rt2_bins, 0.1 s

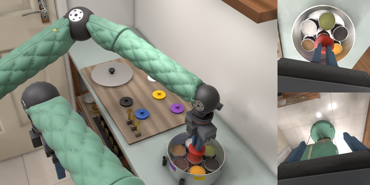R 348 -101 261, 0 0 -100, 0 -100 0, 110. L 816 -130 109, 0 0 -100, 1 -100 0, 14. Base. Camera 283 -725 975, 35 69 -63, 89 -45 1

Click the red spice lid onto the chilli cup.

0 128 128 128 128 128 128 0 128 128 124 130 129 128 255 128 128 128
